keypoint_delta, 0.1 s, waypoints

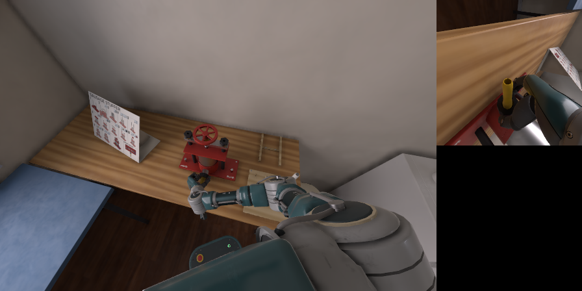R -84 799 329, 44 48 76, -88 41 24, 56, tips 14 11 124, 23 82 125, 6 82 125, -10 40 66, -21 39 59. Base. Camera 839, 0 83 56, 100 0 0

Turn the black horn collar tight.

R472525507522423494587477476t501506500i500495500m500495500l500500499 B500500500
